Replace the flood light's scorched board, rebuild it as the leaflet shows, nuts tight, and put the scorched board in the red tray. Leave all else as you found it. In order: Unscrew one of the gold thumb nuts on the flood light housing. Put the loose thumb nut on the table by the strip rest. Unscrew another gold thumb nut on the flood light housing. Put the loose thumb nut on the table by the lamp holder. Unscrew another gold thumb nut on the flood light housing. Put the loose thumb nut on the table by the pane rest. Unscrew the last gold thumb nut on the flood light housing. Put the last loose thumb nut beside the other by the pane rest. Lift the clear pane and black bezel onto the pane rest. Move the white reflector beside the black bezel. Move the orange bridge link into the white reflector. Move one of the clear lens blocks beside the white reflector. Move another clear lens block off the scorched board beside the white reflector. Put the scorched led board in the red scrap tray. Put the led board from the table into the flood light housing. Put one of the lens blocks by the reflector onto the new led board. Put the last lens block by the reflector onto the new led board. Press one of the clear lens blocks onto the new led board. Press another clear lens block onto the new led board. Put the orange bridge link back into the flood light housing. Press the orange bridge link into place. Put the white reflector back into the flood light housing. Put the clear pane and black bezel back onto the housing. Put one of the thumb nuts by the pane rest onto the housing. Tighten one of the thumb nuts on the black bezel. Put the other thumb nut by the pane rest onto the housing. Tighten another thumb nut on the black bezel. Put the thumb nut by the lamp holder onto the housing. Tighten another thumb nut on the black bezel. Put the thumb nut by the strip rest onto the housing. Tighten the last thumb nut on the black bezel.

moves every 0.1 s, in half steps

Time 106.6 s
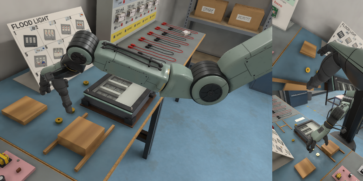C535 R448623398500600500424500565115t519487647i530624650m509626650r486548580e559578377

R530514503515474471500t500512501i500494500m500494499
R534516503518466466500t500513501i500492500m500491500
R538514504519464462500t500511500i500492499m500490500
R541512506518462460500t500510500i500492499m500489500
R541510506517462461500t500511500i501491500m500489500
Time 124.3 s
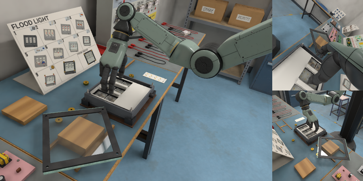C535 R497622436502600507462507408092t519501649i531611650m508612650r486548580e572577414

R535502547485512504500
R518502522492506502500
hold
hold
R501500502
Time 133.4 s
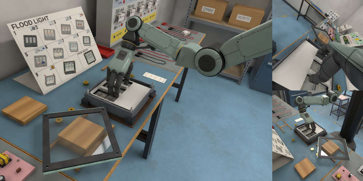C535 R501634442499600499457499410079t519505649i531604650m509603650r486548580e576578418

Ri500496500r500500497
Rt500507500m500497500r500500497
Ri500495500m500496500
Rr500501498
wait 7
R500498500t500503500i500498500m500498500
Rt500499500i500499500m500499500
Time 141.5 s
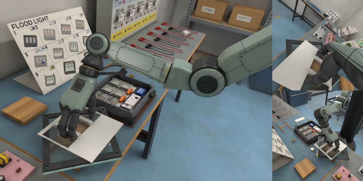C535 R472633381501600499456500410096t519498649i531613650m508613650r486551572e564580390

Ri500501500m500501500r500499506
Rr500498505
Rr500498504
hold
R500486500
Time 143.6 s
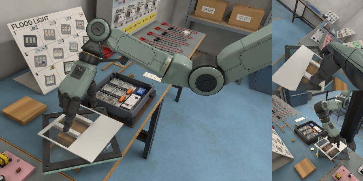C535 R472622381501600499456500410082t519487648i519624649m507553595r487548580e563579390

Rm501500495
R510500514t500503501i500496501
R525502539t500506501i500493501
R540504564498502501500t500509501i500491501
R550504580t500510500i500493499
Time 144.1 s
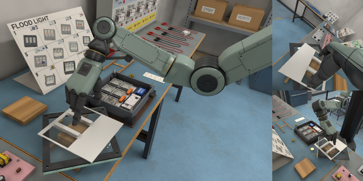C535 R477622389500600499456499410069t520494649i520612652m508553590r487548580e566581393

R556504589t500510500
R557504591500500500500t500510500
R557504591t500510500i500497499
R557504591500502500500t500511500i500493500
R555506591t500510500i500490500
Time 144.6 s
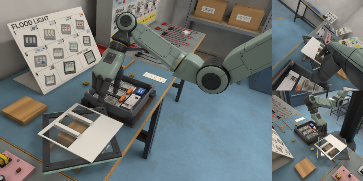C535 R493623413499600498455498411049t520510649i520605650m508553590r487548580e576585403

R555504591t500510500i500490500
R550508580500500500500t500509500i500490500
R536520557t500502500i500495500
R521522532t500502500i500495500
R507510513t500502499i500495499m500500499
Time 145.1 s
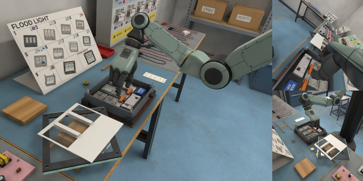C535 R504627431498600497455497411033t519520649i520593650m508553590r487548580e581585411

Rt501518497i502482497m500500497r500501498
Rt500501500i500499500m499500500r500501500
Rm500500501r500500501
R500508500500502500500
R500524500
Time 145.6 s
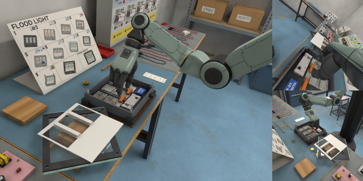C535 R504628432499600498454497411028t519523649i520589650m508553589r487549580e581585411

R500536500
R499538498
R499534498
R499526498
R499516498
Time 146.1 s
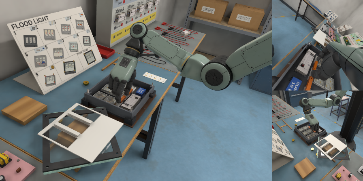C535 R504636432499600498454497411029t519523649i520589650m508553590r487548580e582586410

hold
hold
Rt500503500i500499500
Rt500506500i500496500
hold
Rt500505500i500496500
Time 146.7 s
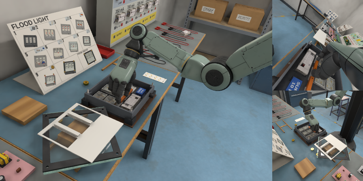C535 R504637432499600498454498411024t519526649i520586650m508553590r487548580e582586410

Rt500499500i500496500
Ri500496500
Rt501509499i501493499m500500499r500500499
Rt502519496i502485497m500499496r500500496
Rt502527493i503479494
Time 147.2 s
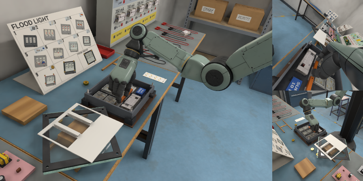C535 R504637432499600498454498411021t520528649i520583650m508552587r487549577e582586410

Rt502525493i503479494m500500496r500500496
Rt502526493i503477493m500500496r500500497
Rm500500496r500500497
Rm500500496r500501497
hold
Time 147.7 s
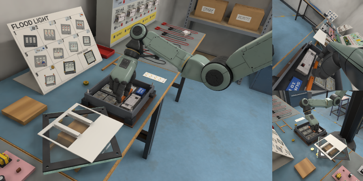C535 R504637432499600498454497411020t519528649i520583650m508552581r487549572e582586410

Rm500500496r500501497
R500500500
R500492500m500501497r500501497
R500484500
R500474500
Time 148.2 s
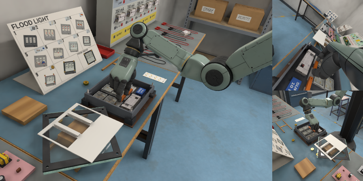C535 R504635432499600498454497411020t519529649i520583650m508553576r486551568e582586410

R500466500m500501499r500501499
R501458502
R501456502
R500472500
hold
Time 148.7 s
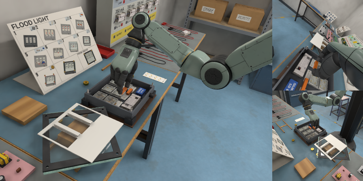C535 R504626432498600498454497411021t519529649i520583650m508554576r486552568e581585410

hold
hold
R492488477
R483480453
R475486428
R468496411498500501500
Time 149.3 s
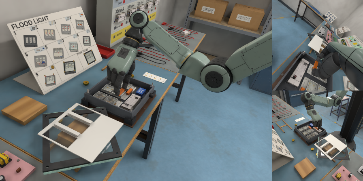C535 R501623422499600498454498411021t519529649i520583650m508554576r486552568e580587406

R466502403
R467502405499500502500
R467500405
R467498405
R466500403499500502500
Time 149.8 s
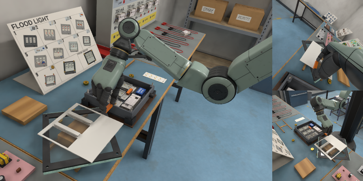C535 R491623396498600498454497411021t519529649i520583650m508554576r486552568e578589394

R469504407
R477518429499500502500
R484534455
R492536479
R499528496
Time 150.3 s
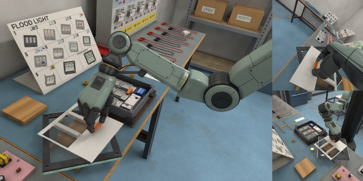C535 R486629379497600497454496411021t519529649i520583650m508554576r486552568e578590387

R502516501
hold
hold
Rt502519496i503483496
Rt501507499i501494499
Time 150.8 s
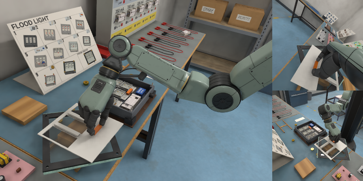C535 R486631379497600497454496411021t519529649i520583650m508554576r486552568e578591387

Rt500499500i500501500
hold
Rt500499500
Ri500500499
Rt500498500i500502500
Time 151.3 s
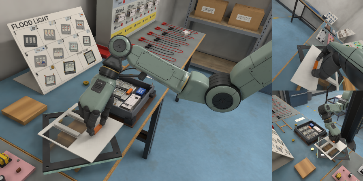C535 R486631379497600497454496411024t519526649i520585650m508554576r486552568e578591387

Rt500494499i500506500m500499504r500499503
Rm500498508r500497507
Rt501497500i500503500m500498509r500497508
R499496502m499500507r500499507
R501474510m499501506r500500505
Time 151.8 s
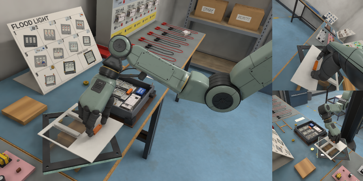C535 R486631380497600497454496411031t520521648i520591650m508552585r487548576e578591388

R504454524500502500500t500501500
R509462551
R515482579498502501500r500500501
R518494592498502499500
R519498596498504499500
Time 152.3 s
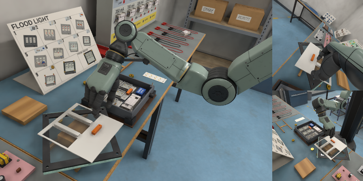C535 R488624393496600496452495412031t520521648i520591650m508553589r486548579e578589395

R517500595
R517500595499502498500
R517500595499504498500
R517500595
R519502596502504499500
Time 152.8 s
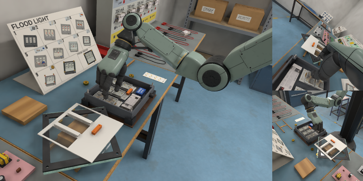C535 R494624422497600494450493414031t520521648i520591650m508553589r486548580e577584407

R518506591502504499500
R512522561
R506536530
R503526510
R501508502
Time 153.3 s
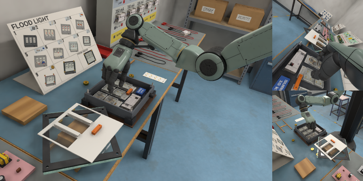C535 R497629436497600495448494415031t520521648i520591650m508553589r486548580e577580415

R499500498500500500500
hold
hold
R500500500
hold
Rt500518500i507519500
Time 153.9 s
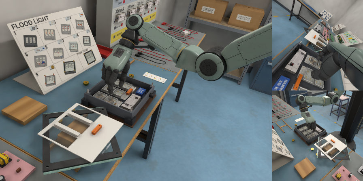C535 R497629436497600495448494415031t520521648i520591650m508553589r486548580e577580415

Rt499523500
Rt501523499i506516500
R499500498t502518498i502508500
Ri501505500
Ri500503500
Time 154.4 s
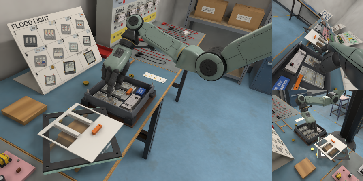C535 R497629436497600495448494415012t521552647i527614650m507553589r486548580e577580415

Rt500502499
hold
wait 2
R498520501498500501500
R498540499
R497540495498500501500
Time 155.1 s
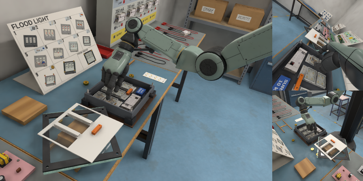C535 R496634436497600494448493415011t521554646i527615650m507553589r486548580e577580415

R496528493
R497522495
R499520498
R502512499
Rt500502499
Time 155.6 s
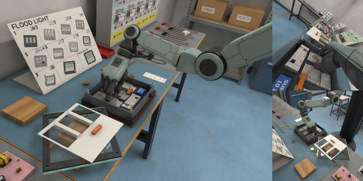C535 R496639435497600493448492415011t521554646i527615650m507553589r486548580e576580414

R500502500t500502499
Rt500501499
Rt501503498i500496500
Rt503506497i500490501
Rt504509496i501490501
Rt504512495i501490501
Rt504516494i501490501
Rt503517493i500490501
Rt502517493
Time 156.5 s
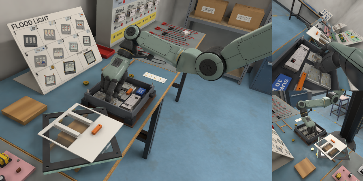C535 R496640435497600493448492415007t523557645i529614650m507553589r486548580e576580415

Rt501516493
R499500496
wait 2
R499494496
R499488496
R499484496
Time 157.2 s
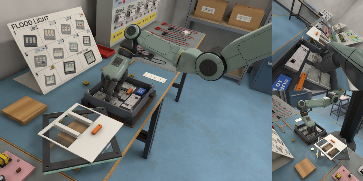C535 R496639435497600493448493415007t521557645i528614650m507553589r486548580e577580414

R499480496
R499470496
R500460500
R501460502
R501466502
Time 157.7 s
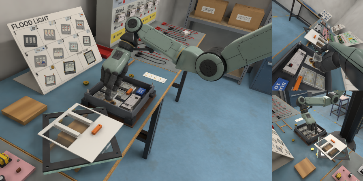C535 R495630435496600493448493415006t521559645i529616650m507553589r486548580e577580414

R501480502
hold
R500500500
hold
R499496496
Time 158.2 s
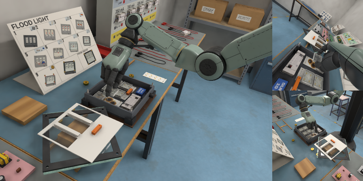C535 R496628435497600493448492415006t521559645i529616650m507553589r486548580e576580415

R493482483
R484472463
R473480437500502500500
R463492415
R459498407498504499500
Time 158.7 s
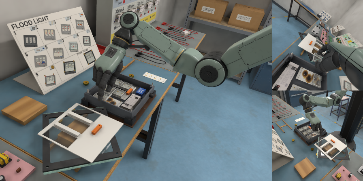C535 R489623419497600493447493416006t521559645i529616650m507553589r486548580e575582408

R460500409
R462502409498504501500
R463504413
R473522435500502500500
R484540463500502500500
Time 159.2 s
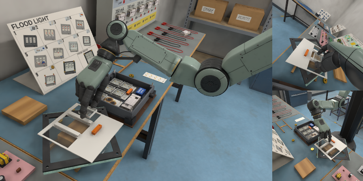C535 R480625399498600493445493417006t521560645i529616650m507553589r486549580e572584398

R494540485
R499528496
R501514502
hold
hold
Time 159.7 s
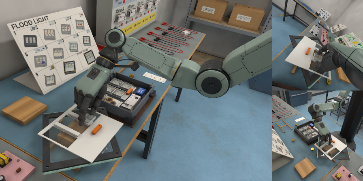C535 R479632397497600493444493417006t521560645i529616650m507553589r486549580e572585396

hold
Rt499486505i500502500
Rt499477507
Rt499475506
Rt499492502i499501500
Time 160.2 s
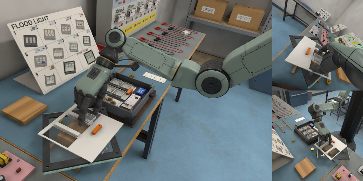C535 R479632397497600493444492417029t520537651i529618650m507553589r486549580e572585396

Rt500509497
Rt500514497
Ri499500500
Rt501506498
hold
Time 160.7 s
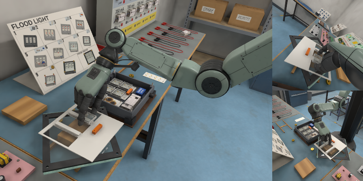C535 R479632397497600493444493417016t520551648i528618650m507553589r486549580e572585396

Rt501502499
hold
hold
R501476504
R502456514
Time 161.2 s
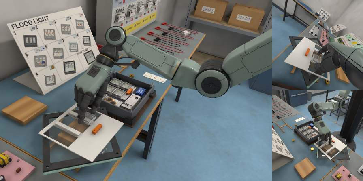C535 R479628398497600493444492417014t521553647i528618650m507553589r486549580e572585397

R505458544
R509474574500498500500
R512486592
R513496596502496499500
R513500596
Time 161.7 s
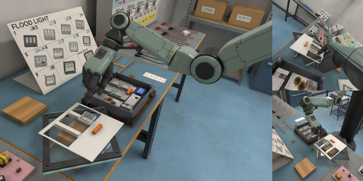C535 R482624419497600493446493416014t521553647i528618650m507553589r486549580e570579407

R512500594502498499500
R512500594502498499500
R511506590502496499500
R509522564
R504534532
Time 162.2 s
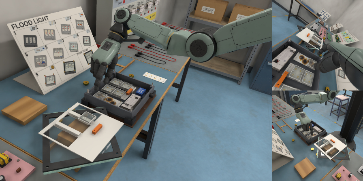C535 R485626440497600493448493415014t521553647i528618650m507553589r486549580e566568421

R503526510
hold
R500500500
hold
R500504500
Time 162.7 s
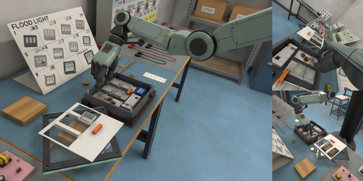C535 R485629442497600494448494415014t521553647i528618650m507553589r486549580e566567422

R500522500
R499538498
R497536495
R496528493501500502500
R497522495
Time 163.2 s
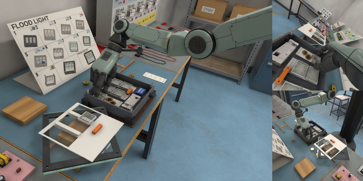C535 R484638441497600494448493415014t521553647i528618650m507553589r486549580e565565422

R499520498
R500510500
Rt500501499
Rt500498499
R500502500t500496500
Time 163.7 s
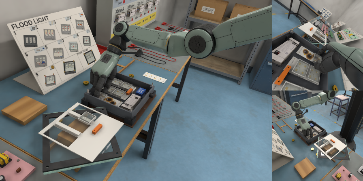C535 R484639440497600494448493415012t521555645i528618650m507553589r486549580e564565422

Rt500497500
Rt501500499
Rt501502499
R498500501t502505498i499500500
Rt502506498
R499500498t502507498
R499500496t501508499
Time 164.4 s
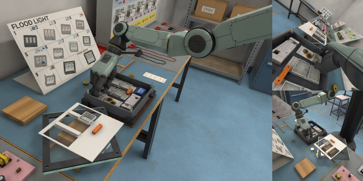C535 R484640441497600494448494415009t522557644i527618650m507553589r486549580e564565422

Rt501512497i501496501
Rt502509497i501490502
Rt501509496i501490502
Rt500505497i501490501
Rt499503498i500490501
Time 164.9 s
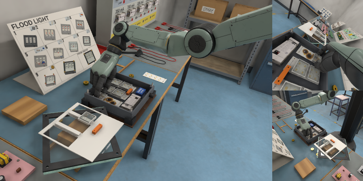C535 R484639440497600494448493415008t522557645i528614651m507553589r486549580e564565422

Rt498502498
hold
Rt498506497
R501500502t499509496
hold
hold
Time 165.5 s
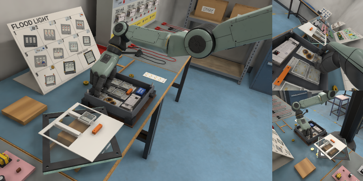C535 R484639440497600494448493415008t521556645i527613651m507553589r486549580e564565422

R500500500
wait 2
R500494500
R501488502
R501484502
R502482501
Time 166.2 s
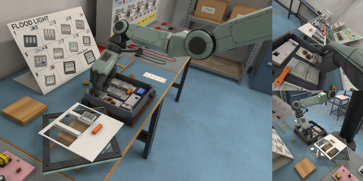C535 R484637440497600495448494415008t520557644i528614650m507553589r486549580e565566422

R501472502t502502500
R502462499t505505499
R500460500t508509497
R499466498t507513495
R499480498t504514495
